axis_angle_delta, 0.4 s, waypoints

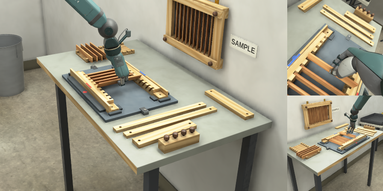R 653 -189 58, 22 54 -81, -1 -83 -56, 3, tips 15 39 124, 21 56 125, 4 56 125. Base. Camera -55 -1528 763, 46 76 -46, 86 -51 1

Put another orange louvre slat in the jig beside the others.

position: 0.1 0.7 -0.9; rotation: 0.91 -0.34 -0.23 0.2; gripper: 0.0; thumb: 0.1 1.0 -0.3; index: 0.0 -0.6 -0.2; middle: 0.0 -0.3 -0.1
base: 0.0 0.0 0.0
